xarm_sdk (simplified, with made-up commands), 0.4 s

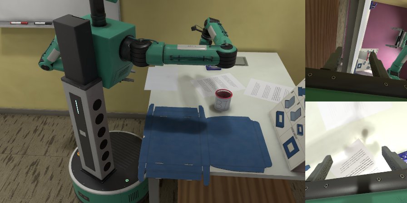R 528 -330 193, -14 29 -95, 92 38 -2, 110. L 340 46 11, 51 -84 -18, 10 -15 98, 60. Base. Camera -950 -1055 1030, 65 48 -59, 58 -82 -2
right.set_servo_cartesian([527.9, -330.5, 192.5, -178.9, -18.5, 112.1])
right.set_gripper_position(849)
left.set_servo_cartesian([340.0, 45.6, 11.1, 100.1, 0.3, 31.1])
left.set_gripper_position(462)
base.move(0.0, 0.0, 0.0)

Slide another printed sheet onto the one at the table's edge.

right.set_servo_cartesian([540.9, -363.5, 218.3, -180.3, -21.7, 120.3])
left.set_servo_cartesian([340.1, 45.3, 11.2, 100.0, 0.4, 31.1])
base.move(0.0, 0.1, 0.0)
